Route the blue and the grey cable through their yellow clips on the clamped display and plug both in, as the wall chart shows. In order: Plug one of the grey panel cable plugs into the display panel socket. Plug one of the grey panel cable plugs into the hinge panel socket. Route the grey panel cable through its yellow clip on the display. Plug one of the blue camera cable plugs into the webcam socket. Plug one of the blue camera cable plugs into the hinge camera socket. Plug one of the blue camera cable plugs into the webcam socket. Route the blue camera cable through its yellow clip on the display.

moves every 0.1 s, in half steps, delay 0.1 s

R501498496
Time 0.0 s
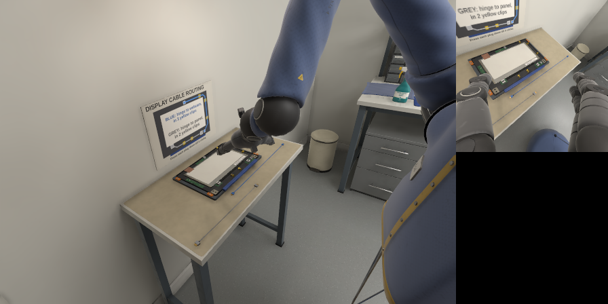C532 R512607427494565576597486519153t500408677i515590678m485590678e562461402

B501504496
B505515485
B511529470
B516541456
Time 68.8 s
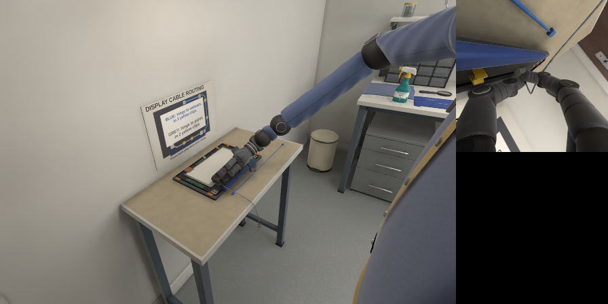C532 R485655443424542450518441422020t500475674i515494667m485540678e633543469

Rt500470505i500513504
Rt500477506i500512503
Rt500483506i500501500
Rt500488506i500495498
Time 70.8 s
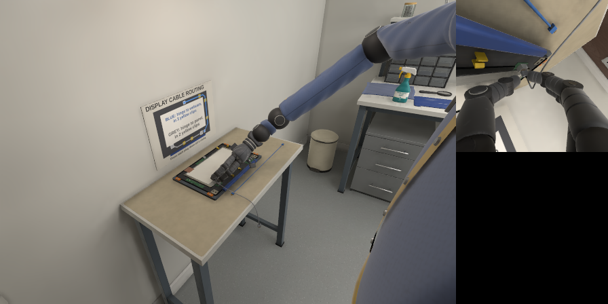C532 R484653444427550454515446417030t500468678i515500668m485540678e633538470

Rt500516501
R499496497500500500500t500517498i500495499
Ri500494499
Rt500513494i500492498
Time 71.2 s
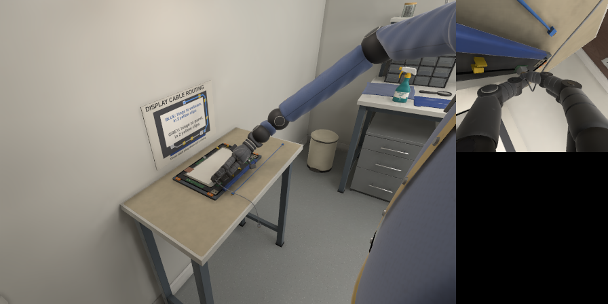C532 R484654443427550454515446417013t500483679i515498668m485540678e632538470

Rt500512492i500490496
Rt500509492i500489494
Ri500488493
Rt500511492i500489493
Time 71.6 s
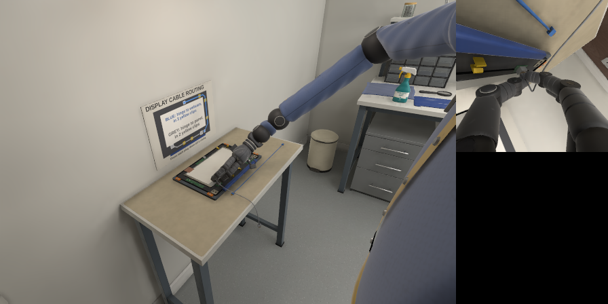C532 R484654443427550454515446417014t500482676i515496667m485540678e632538470

hold
R500498500
hold
hold
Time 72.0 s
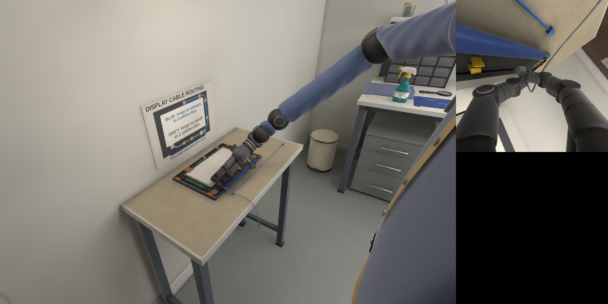C532 R484654443427550454515445418014t500481675i515496667m485540678e632538470

R502500501
hold
R500502500
hold
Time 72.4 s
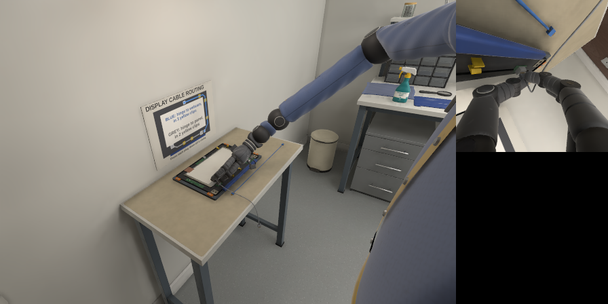C532 R484654443427550454515445418014t500482675i515496666m485540678e632539470

hold
hold
hold
hold
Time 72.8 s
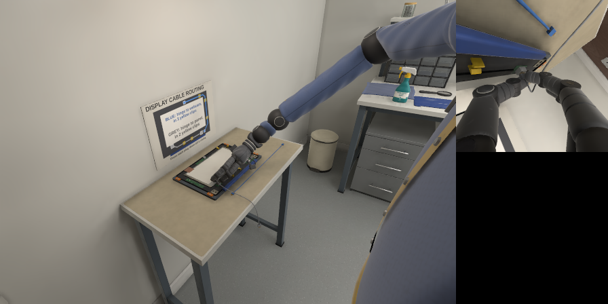C532 R484654443427550454515445417014t500482675i515496666m485540678e632539470

R502502501
R502504501
R502506501
hold
hold
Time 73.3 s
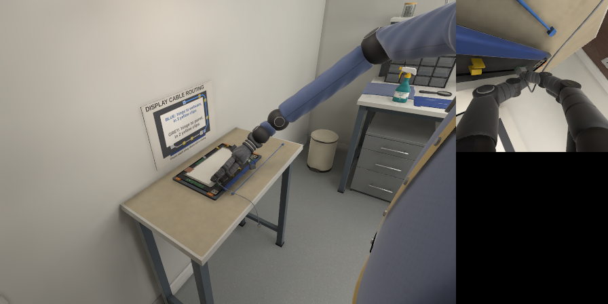C532 R484655443427550454515446417014t500482675i515496666m485540678e632539470

hold
R502504501
hold
R502506501
hold
Rt500502503i500499501
Rt500504504i500499502
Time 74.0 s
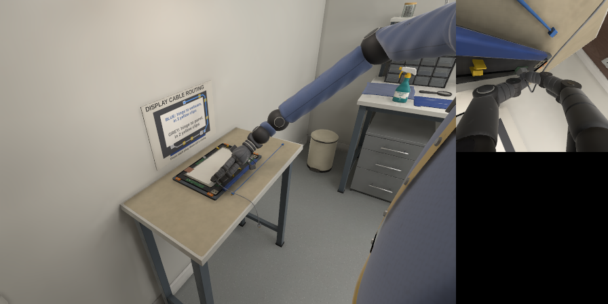C532 R484655443427550454515446417014t500482674i515497666m485540678e632539470

Rt500509503
Rt500509502i500496501
Rt500509499i500493499
Rt500507496i500489497
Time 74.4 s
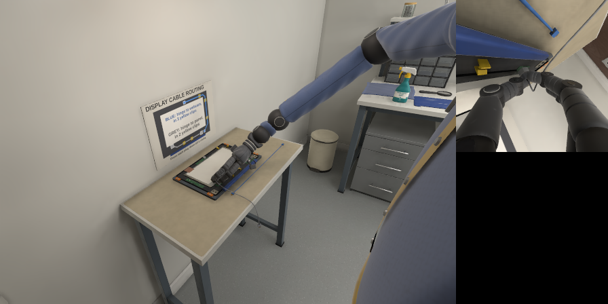C532 R484655444427550454515446417013t500485680i515500669m485540678e632539470

hold
hold
R500506494
R500508496t500500496i500496495
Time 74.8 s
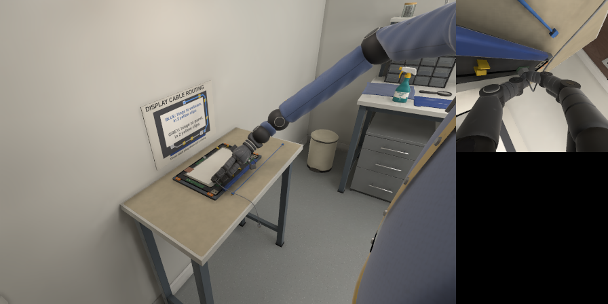C532 R484655443427550454515446417013t500484679i515498670m485540678e632539470

Rt500499495
Rt500497495i500496495
Rt500500495i500493494
Rt500503497i500491494
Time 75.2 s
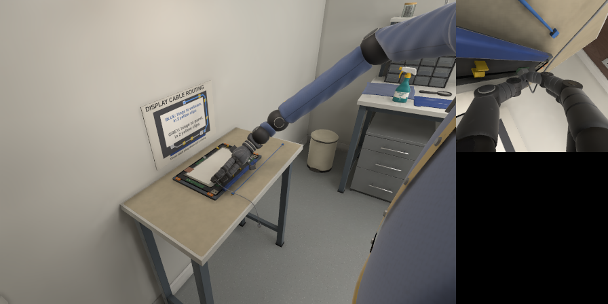C532 R484656443427550454515446417015t500482675i515499667m485540678e631539470

Rt500506500i500489495
hold
hold
R503506497
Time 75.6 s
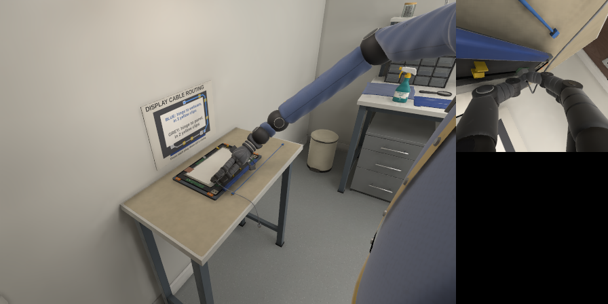C532 R484656443427550454515446417015t500482675i515499667m485540678e631540470

hold
Rt500502501i500497499
R501506496t500504503i500494499
Rt500505503i500492498
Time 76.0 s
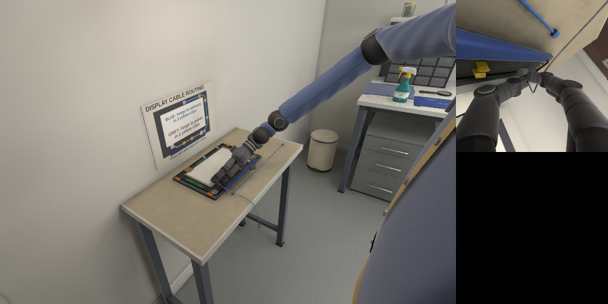C532 R484656443427550454515446417015t500482676i515499668m485540678e632540470

Rt500506503i500489497
Rt500505501i500485494
Rt500504498i500484491
R499508491t500503495i500482488
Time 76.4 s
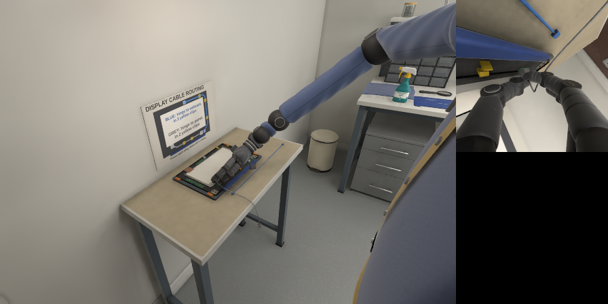C532 R485655444427550454515446417013t500485680i515500671m485540678e632539470

R500504494t500497495
R501500498t500496495i500483488
R501496503t500500495i500483488
R502494505
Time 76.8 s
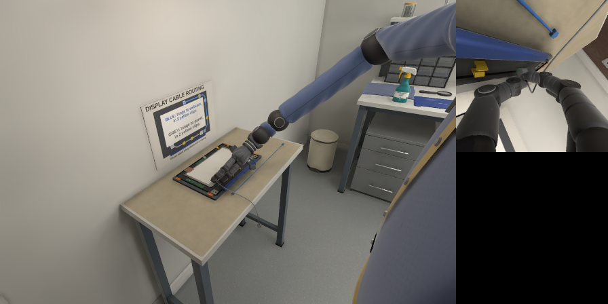C532 R484655443427550454515446417016t500480676i515496668m485540678e632539470

Rt500507502i500500499
R504494506t500510504i500501499
hold
Ri500496496
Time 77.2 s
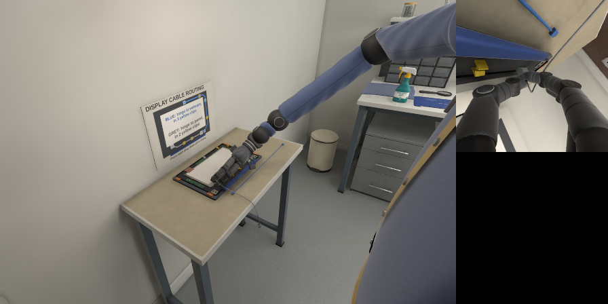C532 R484655443427550454515445418016t500481677i515499669m485540678e632539470

Ri500492494
Ri500488492
hold
hold
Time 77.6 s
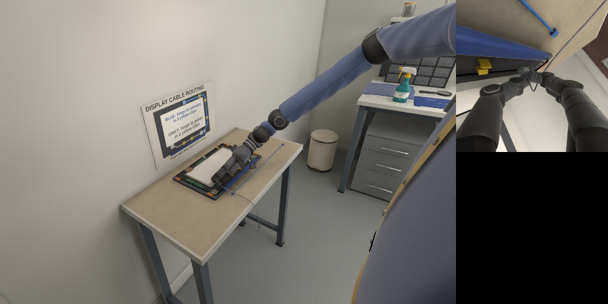C532 R485655444427550454515446417014t500484679i515500668m485540678e632539470

hold
hold
R500496500
R500494500
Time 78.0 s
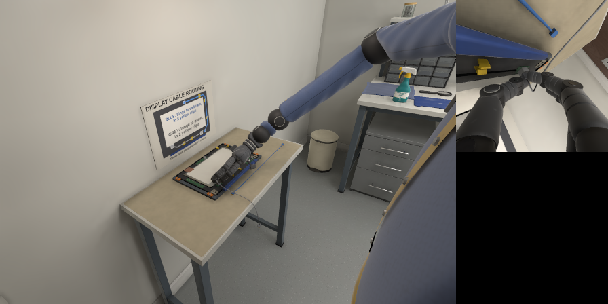C532 R485655444427550454515446417014t500484680i515500668m485540678e632539470

hold
Ri500494498
Ri500491497
Ri500488496
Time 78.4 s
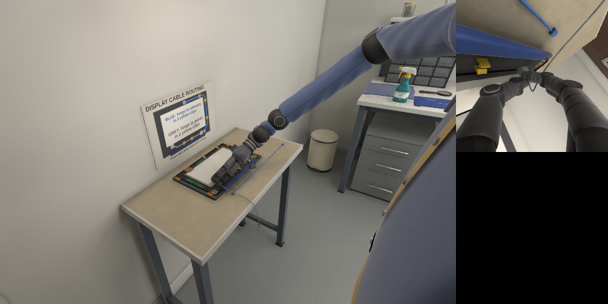C532 R485655444427550454515446417014t500484680i515499668m485540678e632539470

Rt500488499i500502504
Rt500487498i500508506
Rt500490496i500516508
Rt500491499i500521508
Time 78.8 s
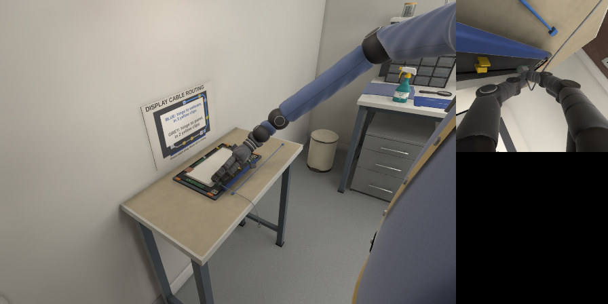C532 R485654444427550454515446417022t500476679i515500672m485540678e633539470

Rt500492501i500519506
Rt500493504i500503501
Rt500498505i500494498
Rt500504505i500490497
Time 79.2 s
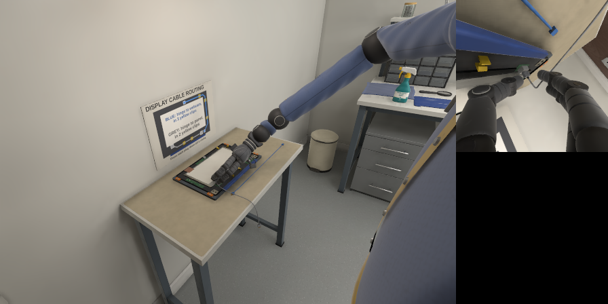C532 R485654444427550454515446417035t500472678i515518679m485540678e633538470

Rt500506504
hold
Rt500501500
Rt500496497
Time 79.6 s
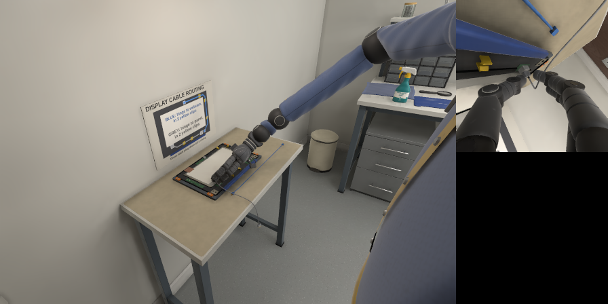C532 R485654444427550454515446417025t500478682i515511677m485540678e633539470

Rt500490496
Rt500490496
Rt500490496
R501496498t500490498
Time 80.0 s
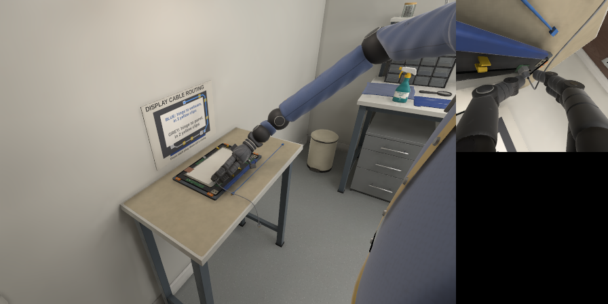C532 R485654444427550454515446417029t500474678i515510677m485540678e632539470

R505490504t500492502
R511482511t500496506
R518472520t500498505
R527466523t500500503e525476501
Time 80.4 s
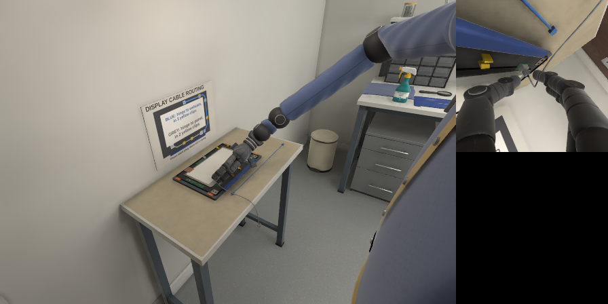C532 R486653445427550454515446417037t500465678i515510677m485540678e634538470

R535464526i500500501e530472501
R536466524
R525474518
R513482510
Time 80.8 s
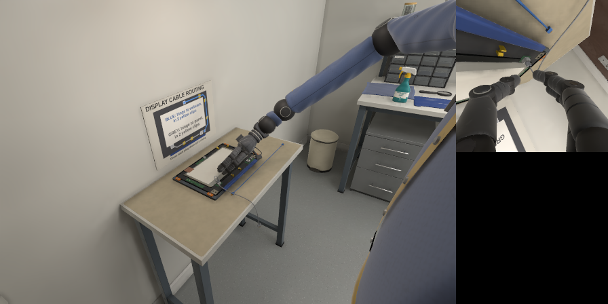C532 R492646451427550454514446417038t500465681i515511677m485540678e641532470

R505492504
hold
hold
hold
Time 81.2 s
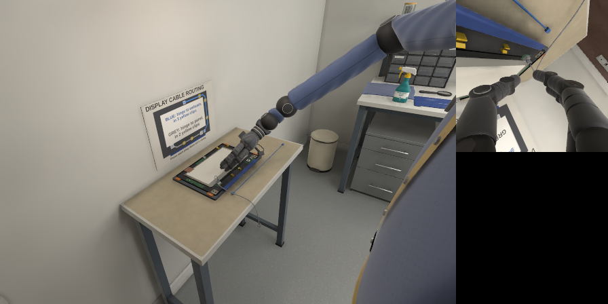C532 R494644453427550454515446417038t500465681i515510678m485540678e643531470

R501496496t500490496i500489493
Rt500491496
Rt500493496i500490493
Rt500499498i500493494
hold
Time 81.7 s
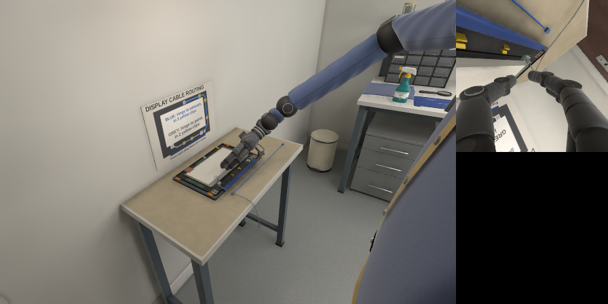C532 R494644452427550454515446417041t500457677i515500671m485540678e643531470

hold
hold
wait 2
R530498477
R562498457
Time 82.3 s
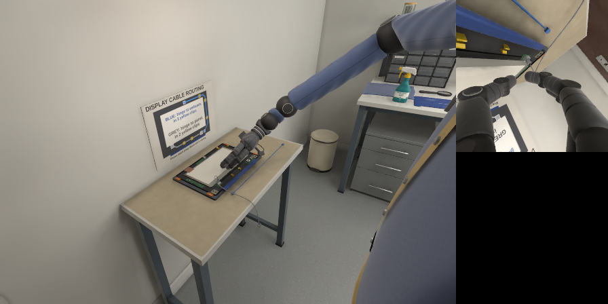C532 R494644452427550454515446417038t500458676i515496667m485540678e643531470

R580498447e568492485
R580498447e561490485
R578500449
R573500449
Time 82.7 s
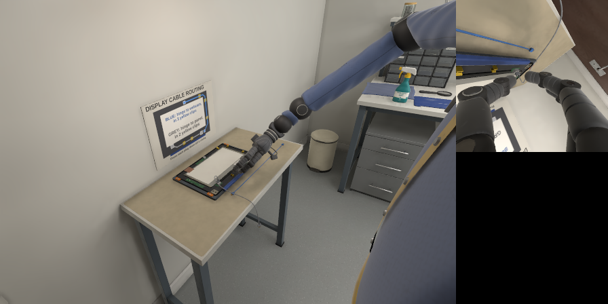C532 R511645442427551455514446417038t500458676i515496667m485540678e660528467

R574504447500500500500
R570508446500502500500
R565518444500508500500e554502478
R550528442500512500500e537510482
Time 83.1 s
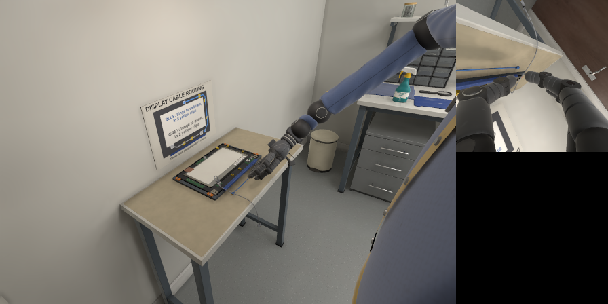C532 R524646433426551455513446417038t500458676i515496667m485540678e670528463

R541546439500518500500e527522485
R531556437500522500500e513534488
R526560437502524501500
R525560437502526501500
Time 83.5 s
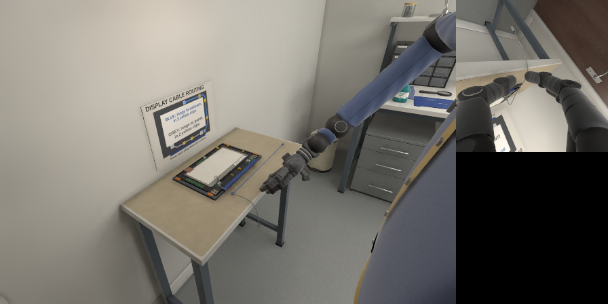C532 R533656420421551466501447415038t500458676i515496667m485540678e676534459

R523560440502526501500
R518552447502522501500
R514536463502516501500
R507518477502510501500
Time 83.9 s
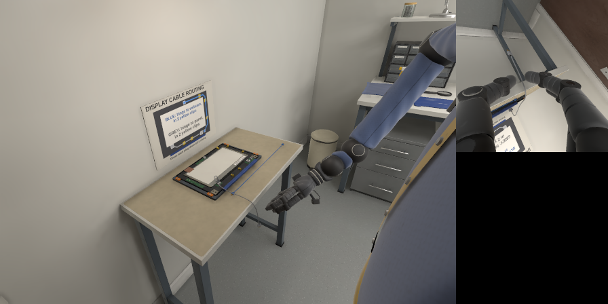C532 R537667410417551479489448416038t500458676i515496667m485540678e675542458

R502506488
hold
hold
hold
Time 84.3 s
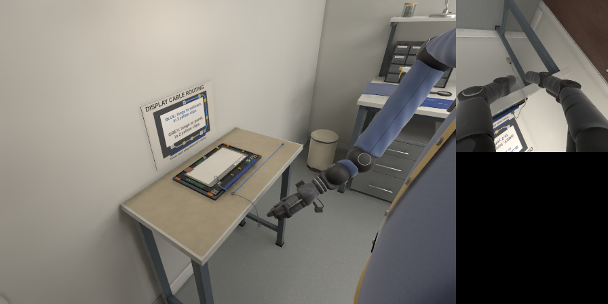C532 R538670407416551483485448416038t500458676i515496667m485540678e674546457

hold
R493516502501508498500e483512504
R483532504501516496500
R479542505501520496500
R481542505501520496500
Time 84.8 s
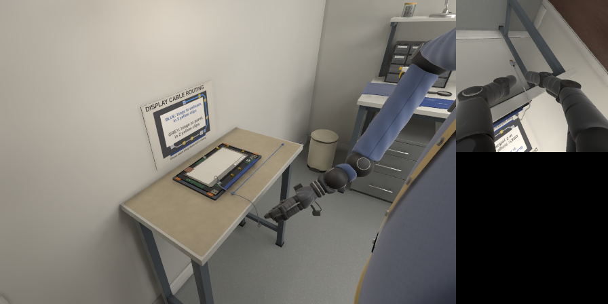C532 R536676409416553490477449417038t500458676i515496667m485540678e669551457

R481538504501518498500
R483532504501516498500
R489522502503512499500
R494512500503508499500
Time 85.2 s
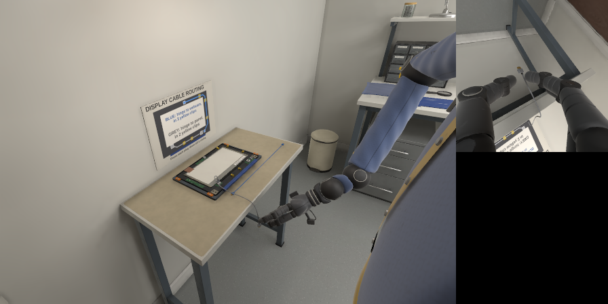C532 R532683410416554499469449420038t500458676i515496667m485540678e665557457

hold
hold
hold
R487506499
R474514501500502500500e471516504
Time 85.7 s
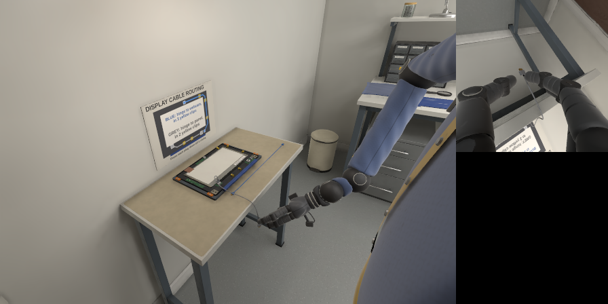C532 R532684410416554501467450420038t500458676i515496667m485540678e664560456

R470518499
R473514498500502500500
R478510500
R483508500
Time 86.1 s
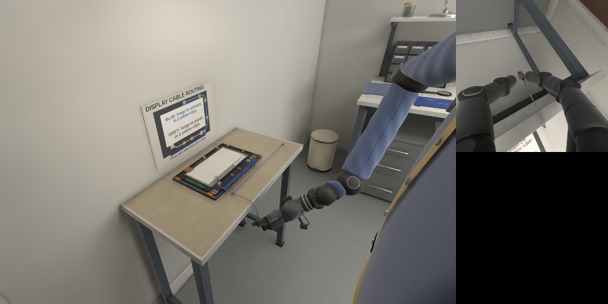C532 R527687411416554502466450421038t500458676i515496667m485540678e658564457

R487506499
R489504502
R492502503
R494500504
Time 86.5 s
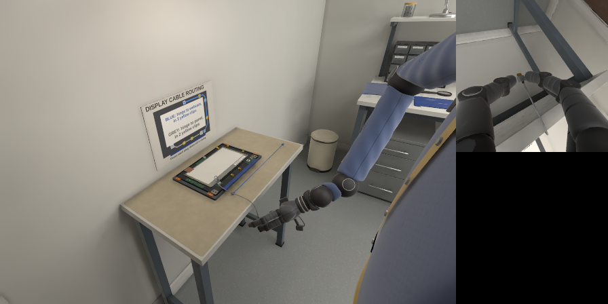C532 R523689411416554502466450421038t500458676i515496667m485540678e656566456

hold
hold
hold
R501496498
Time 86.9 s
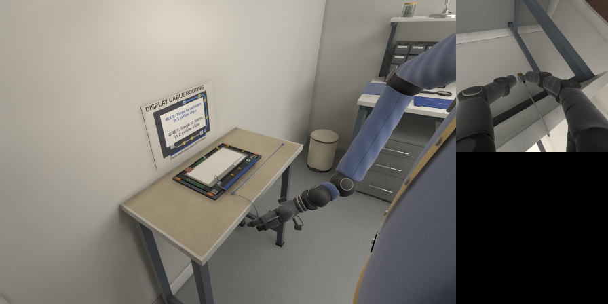C532 R523690412416554502466450421038t500458676i515496667m485540678e655566457

R500494500
R500494500
hold
R501496498
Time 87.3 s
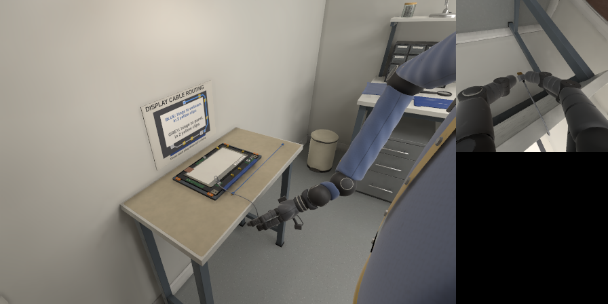C532 R523689412416554502466450421038t500458676i515496667m485540678e655565457

hold
Rt500512500
Rt500518500
hold
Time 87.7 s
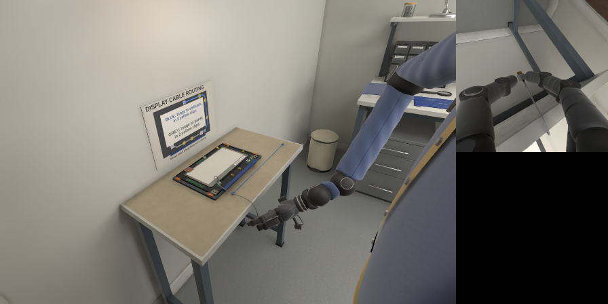C532 R523689413416554502466450421033t500463676i515496667m485540678e655565457

Rt500509500
hold
hold
Rt500502500
hold
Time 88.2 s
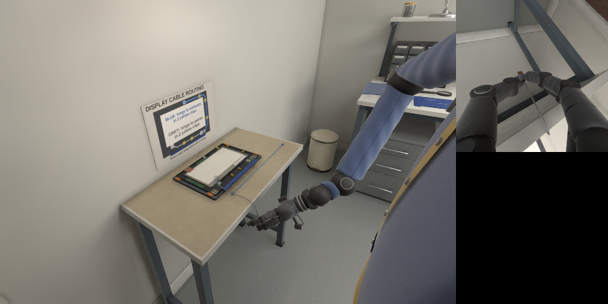C532 R523689413416554502466450421020t500476677i515496667m485540678e655565457

hold
Ri500499500
hold
hold
